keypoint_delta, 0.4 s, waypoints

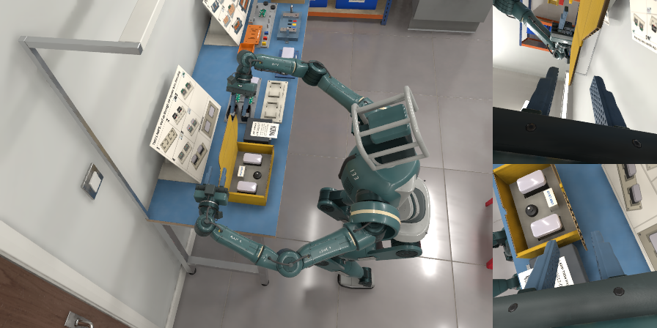R -136 1264 1032, -22 78 -59, -94 0 34, 40. L -202 1215 726, 17 -1 99, -99 0 17, 40. Base. Camera 1480, -7 85 52, 100 8 0

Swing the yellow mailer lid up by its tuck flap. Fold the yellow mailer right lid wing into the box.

R489533475502500499502500498 L506499529 B500500500
